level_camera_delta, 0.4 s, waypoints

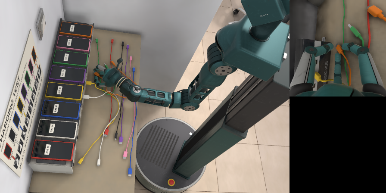R -36 1207 767, -62 60 50, 49 80 -35, 26, tips 0 -22 153, 19 11 153, -17 10 152. Base. Camera 1228, 15 87 47, 99 -17 0

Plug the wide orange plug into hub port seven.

R499505502500500499505t500500500i500501500m494503502 B500500500
